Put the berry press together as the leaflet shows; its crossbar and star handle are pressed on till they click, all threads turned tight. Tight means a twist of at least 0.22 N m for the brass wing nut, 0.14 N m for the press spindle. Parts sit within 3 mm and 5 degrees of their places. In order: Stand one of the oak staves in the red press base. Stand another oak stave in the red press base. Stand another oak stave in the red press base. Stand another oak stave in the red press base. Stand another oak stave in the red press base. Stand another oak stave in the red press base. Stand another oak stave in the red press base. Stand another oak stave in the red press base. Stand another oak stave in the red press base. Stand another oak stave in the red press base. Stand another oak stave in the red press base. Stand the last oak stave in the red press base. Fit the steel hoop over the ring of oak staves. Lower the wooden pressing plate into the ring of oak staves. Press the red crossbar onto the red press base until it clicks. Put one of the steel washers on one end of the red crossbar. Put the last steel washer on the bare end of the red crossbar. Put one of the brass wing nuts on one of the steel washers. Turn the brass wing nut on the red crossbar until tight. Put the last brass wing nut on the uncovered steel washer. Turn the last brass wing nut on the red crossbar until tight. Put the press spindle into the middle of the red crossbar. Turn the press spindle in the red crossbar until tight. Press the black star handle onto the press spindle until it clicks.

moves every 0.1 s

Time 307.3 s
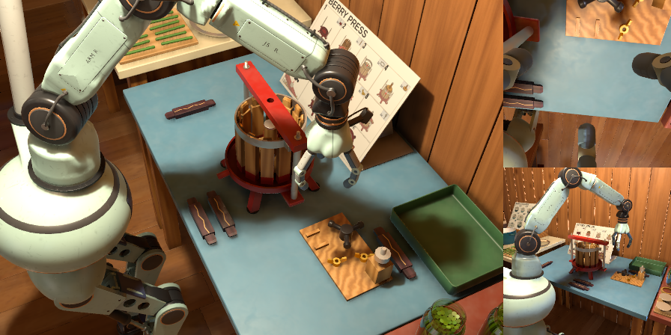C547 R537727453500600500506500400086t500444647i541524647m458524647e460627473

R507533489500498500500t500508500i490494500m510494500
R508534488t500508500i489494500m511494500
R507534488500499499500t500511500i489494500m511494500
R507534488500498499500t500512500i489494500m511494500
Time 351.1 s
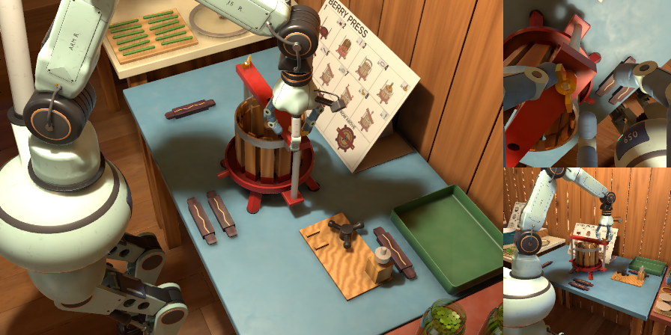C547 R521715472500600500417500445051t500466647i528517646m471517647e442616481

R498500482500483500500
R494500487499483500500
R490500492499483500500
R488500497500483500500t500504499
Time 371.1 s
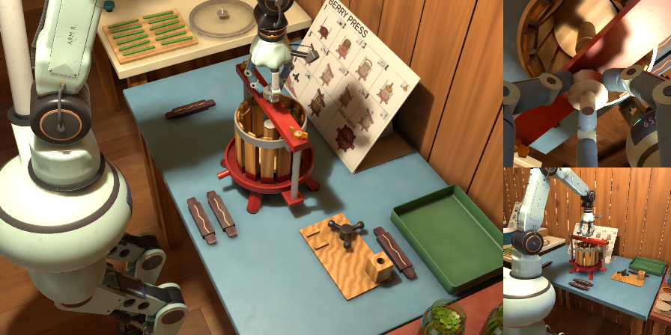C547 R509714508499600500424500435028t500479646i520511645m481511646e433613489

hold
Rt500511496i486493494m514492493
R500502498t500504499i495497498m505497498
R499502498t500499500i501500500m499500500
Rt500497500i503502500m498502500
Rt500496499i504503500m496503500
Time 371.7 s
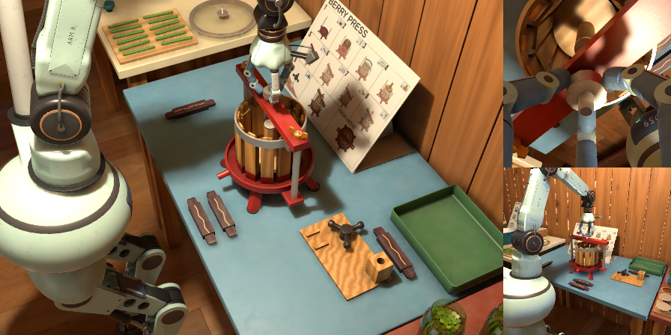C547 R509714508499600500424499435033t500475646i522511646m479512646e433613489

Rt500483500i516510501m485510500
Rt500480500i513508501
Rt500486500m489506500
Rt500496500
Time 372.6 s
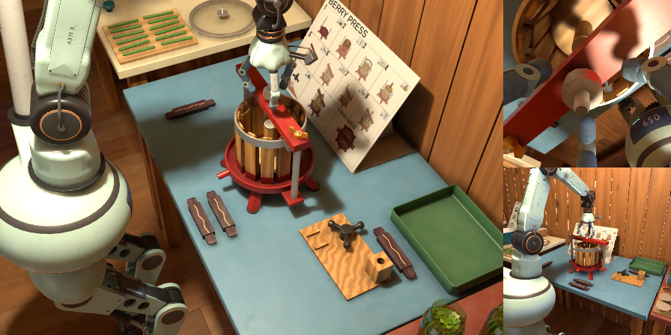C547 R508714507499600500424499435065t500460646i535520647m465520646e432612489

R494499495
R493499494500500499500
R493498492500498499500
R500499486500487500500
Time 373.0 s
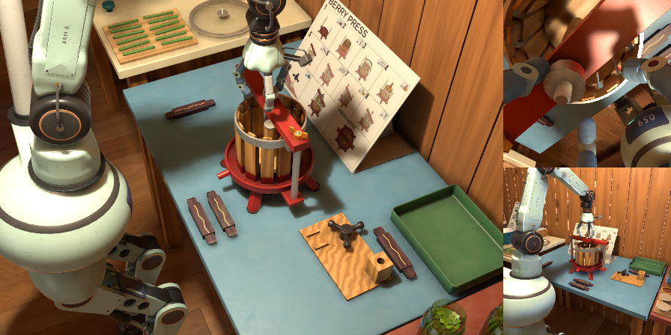C547 R506714504500600500426500432067t500456647i535520647m465520646e429611488

R508500479500475500500
R507501475500471500500t500505499
R501501476499470500500t500507499
R495501483499469500500t500509499
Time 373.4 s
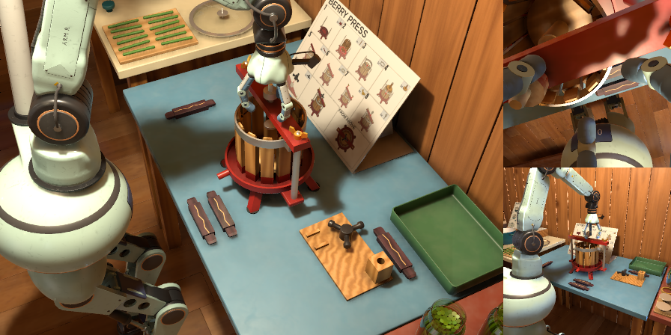C547 R509714494501600500461500408067t500456647i535520647m465520646e430611486

R491501491500468501500t500510499
R489500501500468501500
R494500509499468500500
R502501515499468500500t500497501
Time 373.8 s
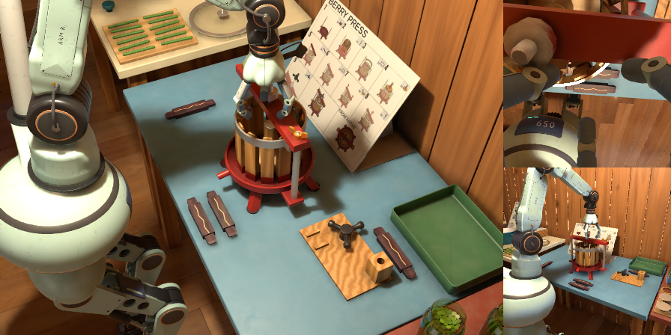C547 R506714495500600500507500400060t500467645i535520647m465520646e428611486

R508501519500469500500t500495501
R515501522500470500500t500491502
R523501523500470499500t500486503
R531500519501471499500t500487502
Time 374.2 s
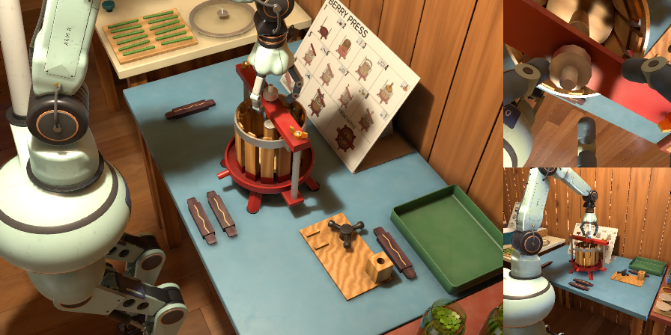C547 R509714502500600500548500412065t500459647i535520647m465520646e433612488

R533502511500471500500t500496500
R527501502500471500500
R521500497500470499500t500502500
R516500493500470499500t500506500
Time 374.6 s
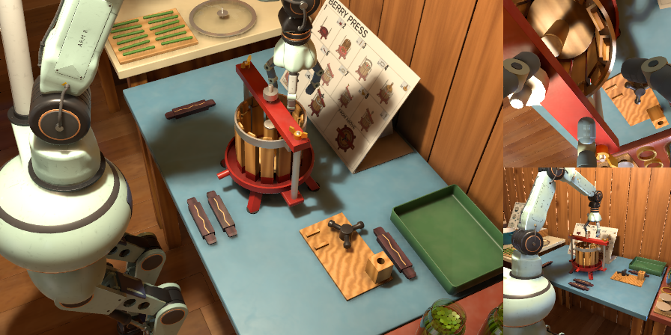C547 R522714505500600500581500442072t500449647i535520647m465520646e443617490

R509501489500470500500t500510499
R497501487500468500500t500510499
R487500490500467500500t500504500
R483500502500468500500t500499501
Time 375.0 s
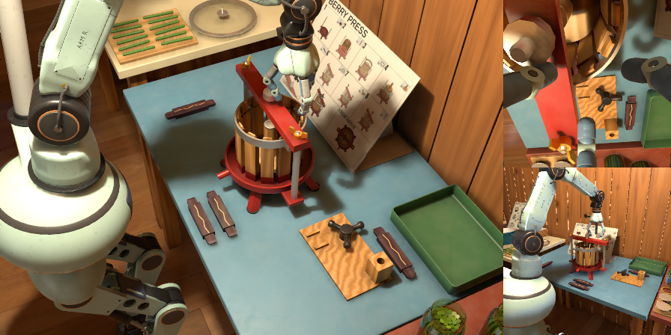C547 R522714501500600500599500483062t500464646i535520647m465520646e443617489

R482502511500468500500t500497501
R482502518500469500500t500492501
R481501525500470500500t500488502
R486501533500471500500t500487502
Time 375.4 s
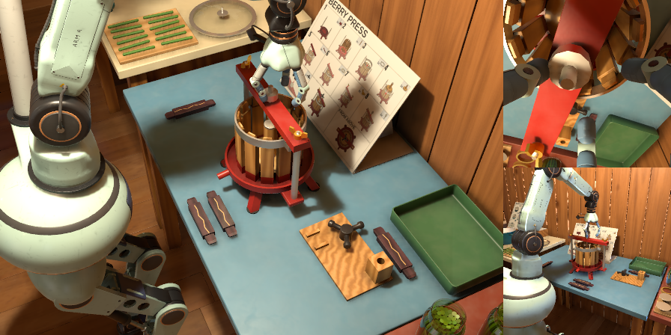C547 R514714509500600500593500536067t500457647i535520647m465520646e438615490

R494501534500471500500t500496501
R502501528500470500500
R507501520500471500500t500503500
R510500514501470500500t500507499
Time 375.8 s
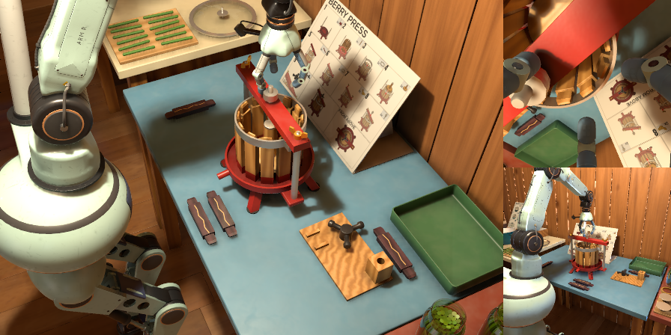C547 R514715521499600500568501573072t500449648i535520647m465520646e439616493

R513500507501469500500t500511499
R513501495500468499500t500511498
R508501486500467500500t500504499
R495501484500468500500t500499500
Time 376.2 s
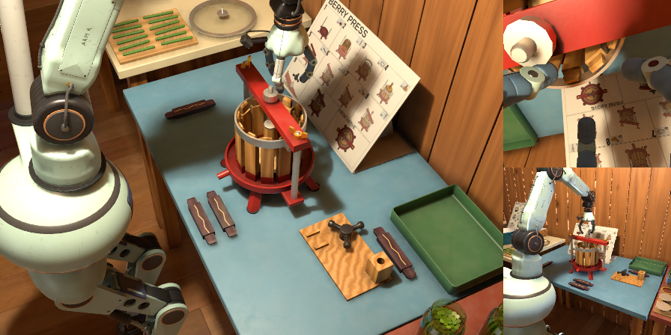C547 R517715519500600500528500596061t500466645i535520647m465520646e441617494

R485500484500469499500t500497501
R478501486500469500500t500493502
R472501487500470501500t500490502
R465501492499471501500t500491502
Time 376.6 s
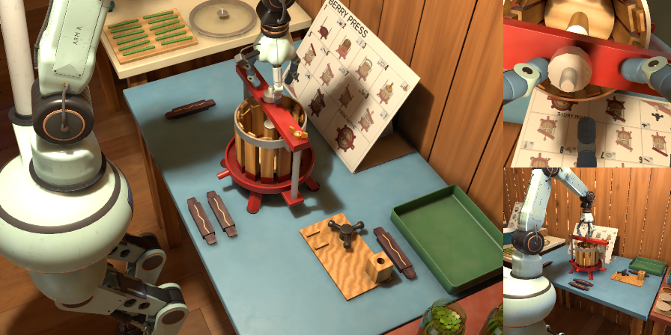C547 R509715513500600500481500598067t500457647i535520647m465520646e435613491

R466500501500471500500t500498500
R474501507500471500500t500501500
R481501510500471501500t500504500
R488501512500470501500t500507499
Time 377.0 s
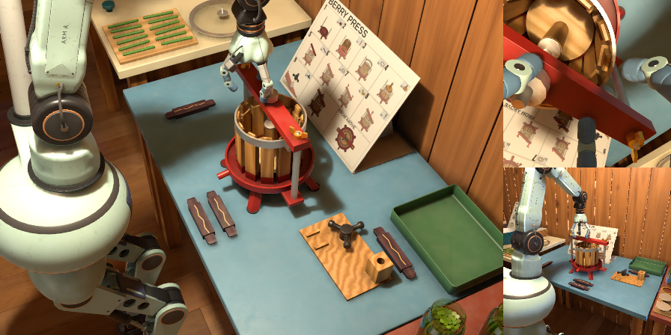C547 R498715514500600500445500584071t500451647i535520647m465520646e426610489

R496501513500469500500t500509499
R508500511500468499500t500508499
R514501503500468500500t500501500
R514501492500468500500t500498501
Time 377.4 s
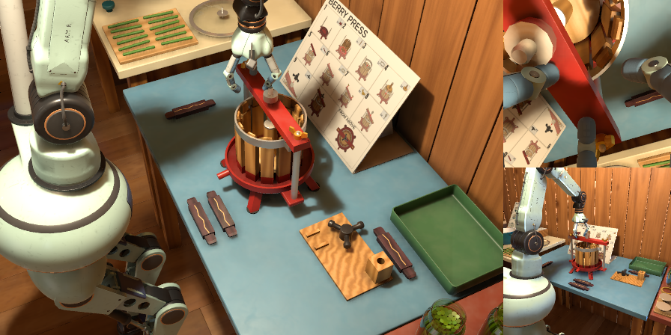C547 R500716518500600500411500545060t500467645i535520647m465520646e427611490

R513501484500469500500t500495501
R511501477500470500500t500491502
R509501472500473500500t500487502
R504501476500484500500t500488502
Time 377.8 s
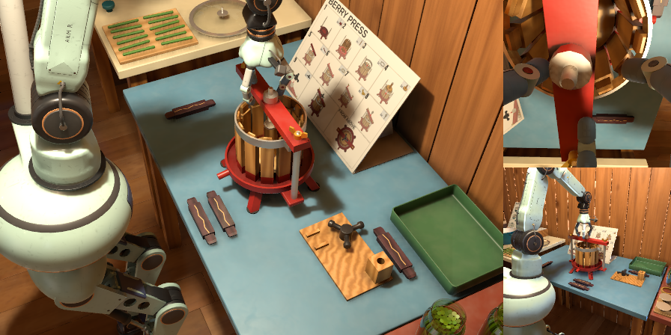C547 R504716509500600500400500503067t500457647i535520647m465520646e429611489

R499500488500495500500t500496500
hold
Rt500501500
Rt500503500
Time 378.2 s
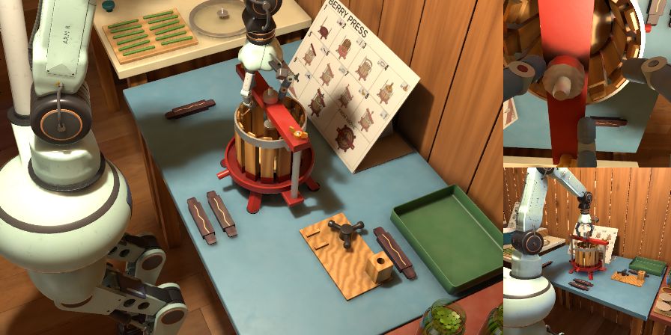C547 R504716508500600500400500501068t500454647i535520647m465520646e429611488

Rt500504500
R503501500t500504500
R508501500t500505500
R511501500
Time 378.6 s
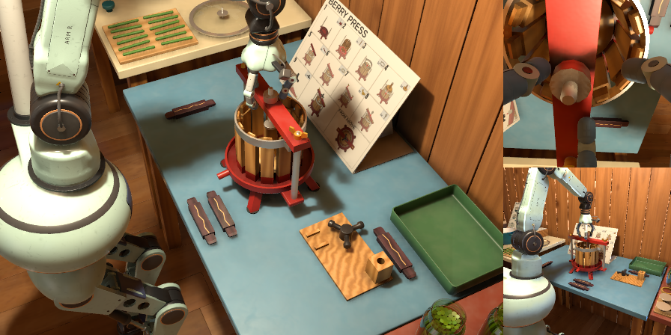C547 R505716508500600500400500501066t500458647i535520647m465520646e430612489

R513501500
R510501500
hold
hold
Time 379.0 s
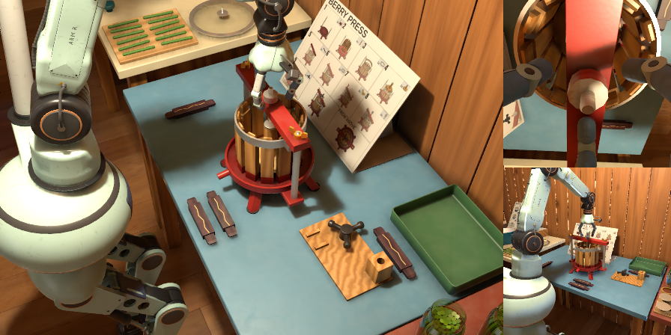C547 R509716508500600500400500501065t500460647i535520647m465520646e434613489

hold
hold
Rt500506499i496498500m504498500
hold
Ri496498500m504498500
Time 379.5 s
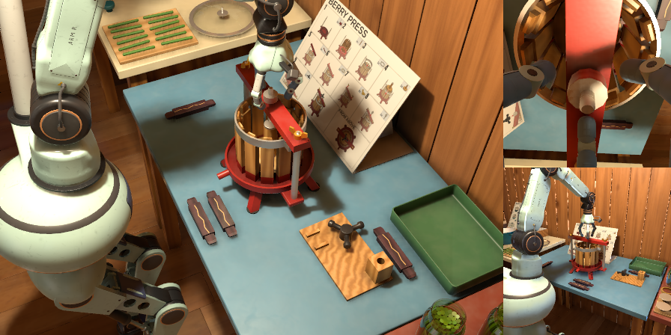C547 R509716508500600500400500501059t500464646i533519647m467519646e434613489

Rt500505500i496498500m504498500
Ri496498500m504498500
Rt500504500i496498500m504498500
Rt500504500i496498500m504498500
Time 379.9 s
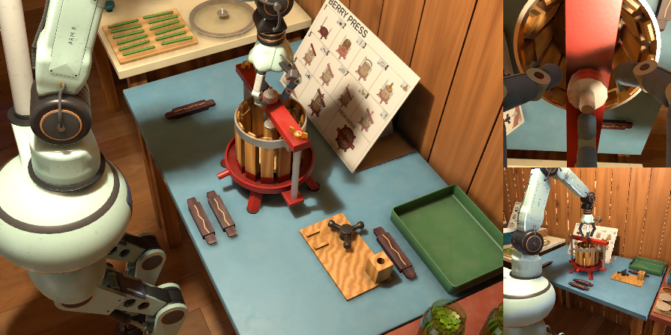C547 R509716508500600500400500501049t500469646i528516647m471517646e434613489

Rt500504500i496498500m504498500
Rt500504500i496498500m504498500
Rt500504500i496498500m504498500
Rt500504500i496498500m504498500
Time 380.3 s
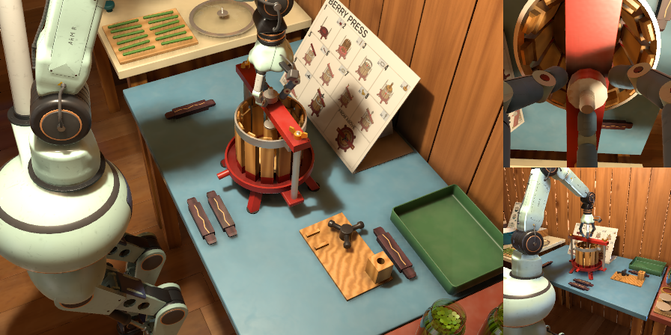C547 R509716508500600500400500501039t500474646i524514647m475514646e434613489

Rt500504500i496498500m504498500
Rt500504500i496497500m504498500
Rt500499500i496497500m504498500
Rt500499500i500499500m504498500
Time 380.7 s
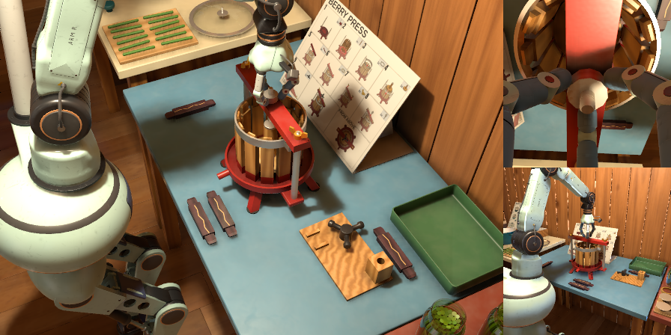C547 R509716508500600500400500501032t500475647i521512647m480512647e434613489

Rt500501500i498499500m501499500
Rt500517493i480489489m518489490
Rt500528485i467481476m531482477
R500500500500504500500t500529484i465480474m533481475
R500499500500524500500i467481475
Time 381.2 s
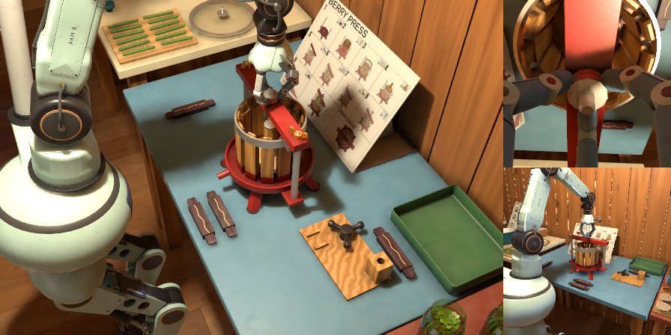C547 R509717508500600500400500502027t500479646i519511646m481511646e434613489

R500499500500545500500t500527485i467481476m532481477
R500499500500553500500t500528483i465480473m534480474
R500499500500555500500t500531480i461478468m537478469
R500499500501556500500t500535477i458477463m540476464
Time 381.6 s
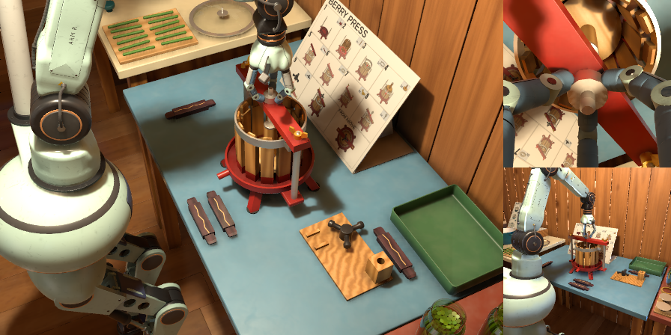C547 R509717508500600500423500563027t500479645i519511646m482511645e434613489

R500499500501556500500t500536476i457476460m541475461
R500499500500557501500
R500499500500556501500t500535476
R500499500500556500500
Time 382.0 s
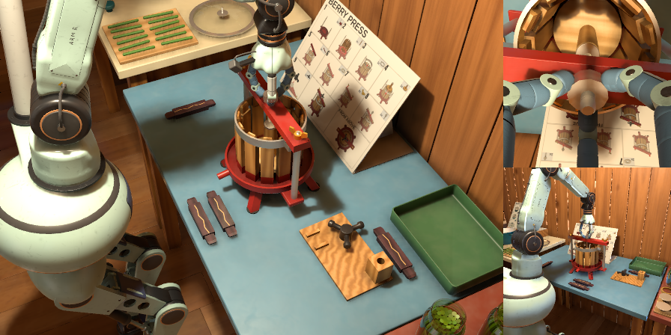C547 R509717508500600500508500600027t500479645i519511646m482511645e434613489

R500499500500556500500
R500499501501556500500
R500499500501556500500
R500499500500557500500
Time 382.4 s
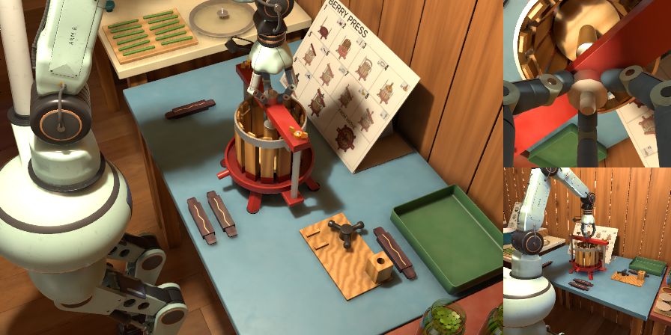C547 R509717508500600500580500560027t500479645i519511646m482511645e434613489

R501499500500556500500
R501499500500556500500
R501499500500557500500
R501499500500557500500
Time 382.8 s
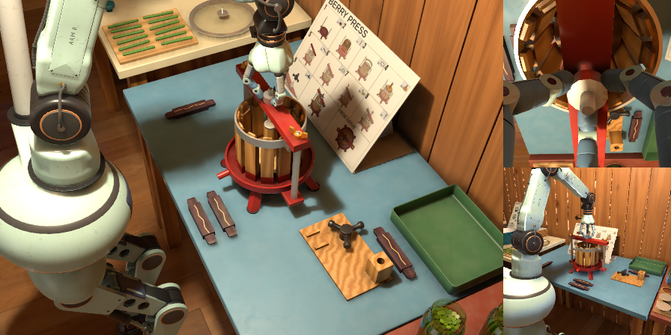C547 R509717508500600500598500479027t500479645i519511646m482511645e434613490

R500499500500556500500
R500499500500556499500
R501499500500557499500
R501499500501556500500
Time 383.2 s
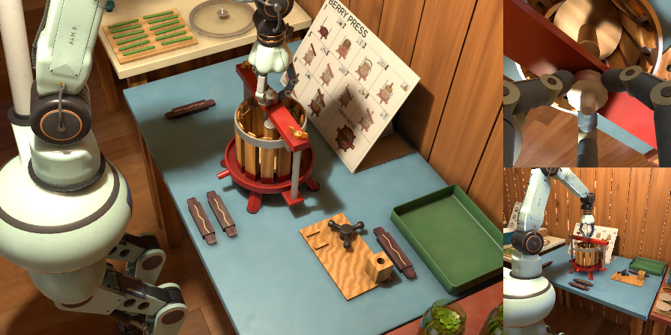C547 R509717508500600500548500412027t500479645i519511646m482511645e434613490

R500499499501555500500
R500499499500556500500i456478460m541475462
R501499500500556500500
R501499500500557500500i454481460m537472463
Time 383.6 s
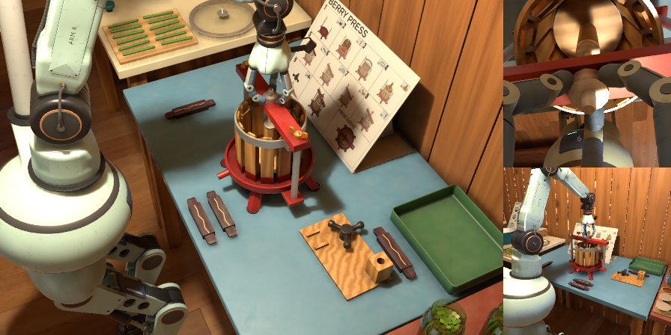C547 R509717508500600500467500406027t500480645i522505645m487517645e434613489

R501499499500553500500i452485460m534467463
R500498499500533500500i452490462m530462463
R498498499i454495464m528458462
Ri455498466m527456462
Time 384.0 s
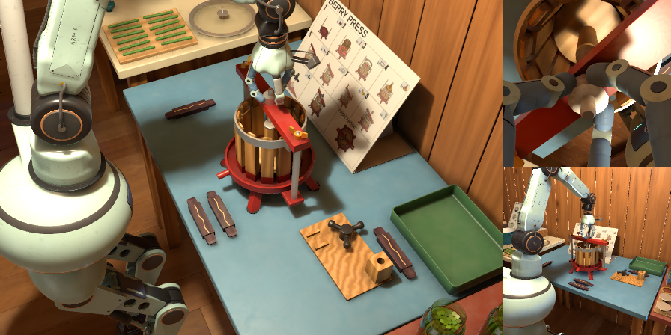C547 R510718508500600501425501434025t500481644i518497644m491523643e434613489

Ri455499466m526455463
Rt501527484i461498474m528462467
R497497500499497500500t500510496i487497494m511484493
R497497500499492500500t500499500i501500500m499500500
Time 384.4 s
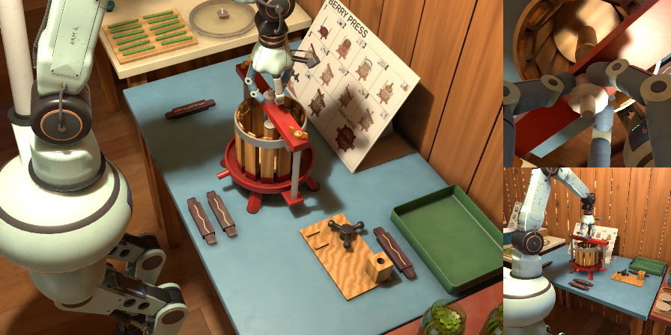C547 R510718508500600500427500432027t500480645i519497644m491523644e434613490

R497497500500485500500t500497500i502502500m497502500
R499494499500480500500t500496500i503503500m496502500
R504483493500484500500t500498499i501502499
R512474485500490500500m498501500
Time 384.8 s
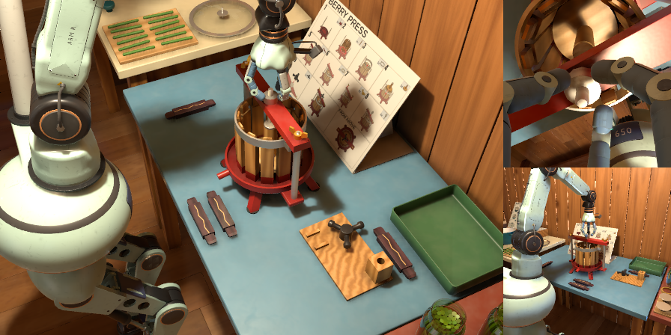C547 R511712506500600500444501417034t500476645i522500644m487525644e433613489

R523480473500490500500i503505501m496498501
R532492463499487501500t500498501i503509502m493494502
R536498459499487501500t500497502i502511502m492494502
R536499458500487500500i501509502m493493502
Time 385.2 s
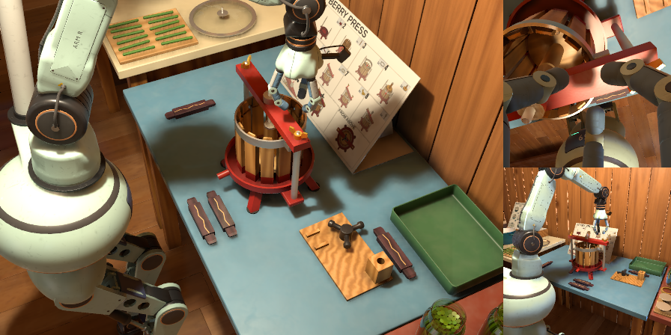C547 R523708492499600500458500409036t500474645i524507645m482520646e441616486

R535500459500486499500t500498501i500506501m495495501
R535504460499486499500
R530519465499489499500i500502500m498498500
R524535473499492499500
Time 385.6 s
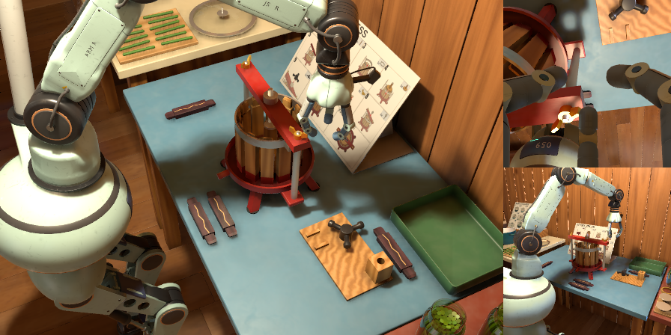C547 R539714473500600500478500402039t500473646i524513646m477514647e454623481

R518545480500493499500
R514550485500495499500
R512553487499496500500
R511553487499496500500
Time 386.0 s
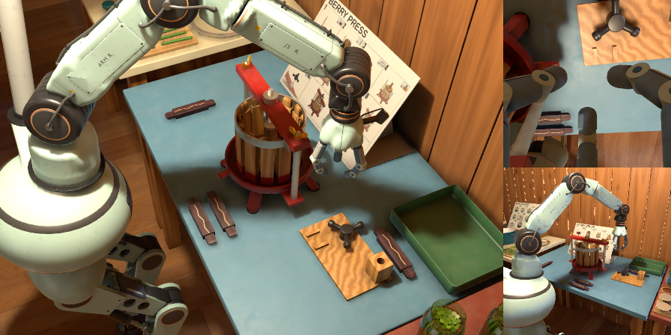C547 R544733467499600500485500401040t500473646i524514646m476514647e466633477

R512552487500496499500
R512552487500496499500
R512551487500495499500
R511551487500495499500
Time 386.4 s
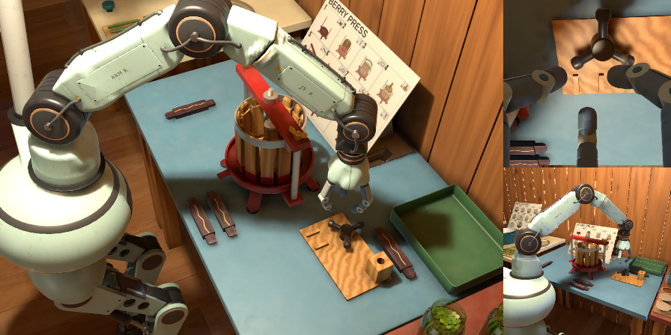C547 R550759460499600500493500400040t500473646i524514646m476514647e477646473

R510547489500496499500
R508539492
R504522495500499499500
R501506498
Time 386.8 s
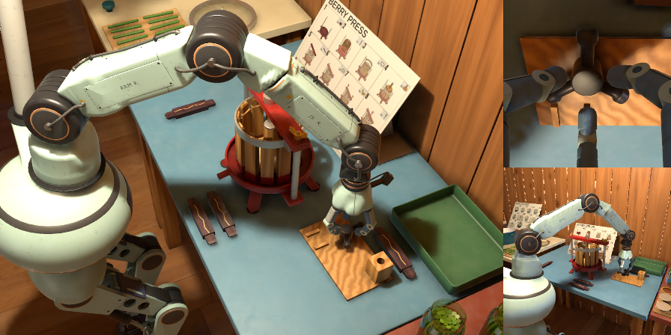C547 R553772457499600501496501400040t500473646i524514646m476514647e484657471

hold
hold
R501506501
R501512501499501500500
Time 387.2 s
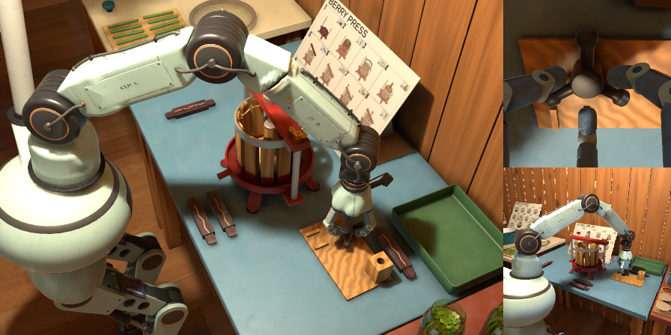C547 R553773457500600501496501400040t500473646i524514646m476514647e484658471

R501513500
R501509500
R500505500
hold
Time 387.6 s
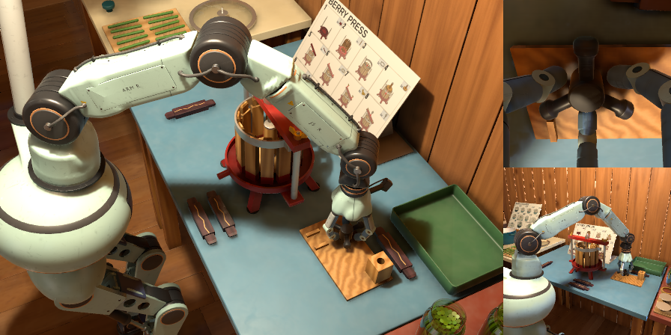C547 R553777458500600500495500400040t500473646i524514646m476514647e486660471

hold
Rt500504500i496498500m504497500
hold
Rt500504500i496498500m504497500
Rt500504500i496498500m505497500
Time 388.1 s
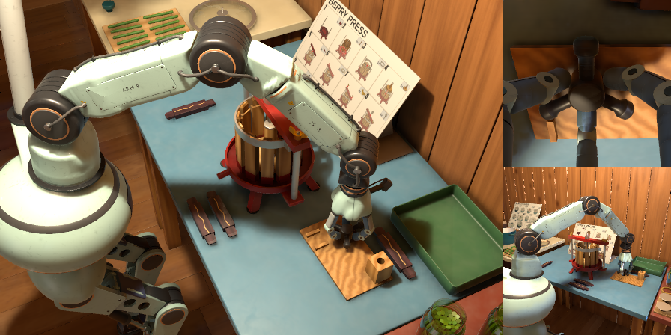C547 R553777458500600500495500400031t500477646i521512646m480511647e485660471

Rt500504500i496498500m505498500
Rt500504500i496498500m505498500
Rt500501500i499500500m501499499
Rt500511495i485492492m515491491
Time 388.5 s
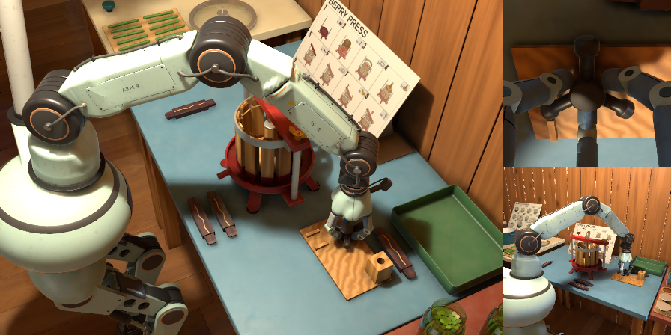C547 R553777458500600500495500400027t500478647i519511647m482511647e485660471

Rt500522488i472484481m529483480
Rt500530481i464479470m537479470
R500499500t500524486i470483479m530482478
R500496500t500520489i474485483m526485483
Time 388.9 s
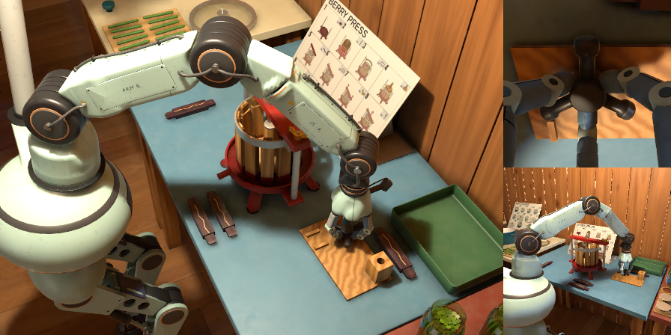C547 R553777458500600500495500400023t500481645i517510646m484510646e485660471

R500492500t500520490
R500486500
R499482500
R499482500
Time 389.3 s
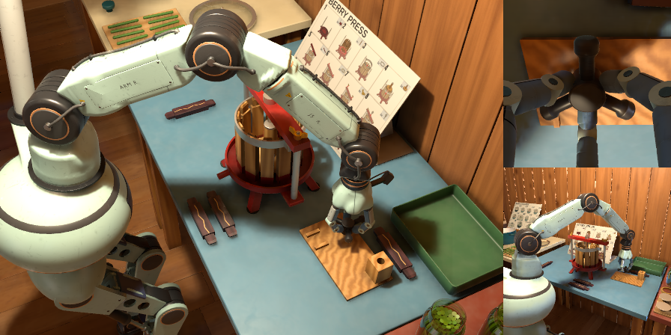C547 R553771458500600500495500400023t500480646i517510646m484510646e484657471

R500484500
R500490500
R500497500
hold
hold
